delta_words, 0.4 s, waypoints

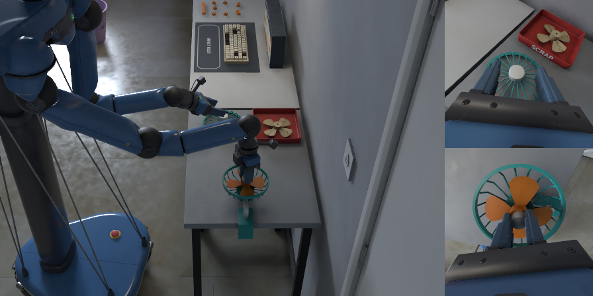R 98 1386 1388, 0 100 1, 41 1 -91, 25. L 1 1403 1782, 73 55 40, 48 0 -88, 62. Camera 2251, 1 67 74, 100 -1 0

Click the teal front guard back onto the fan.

R left 1 tipaway 0 open 13 L right 0 tipaway 0
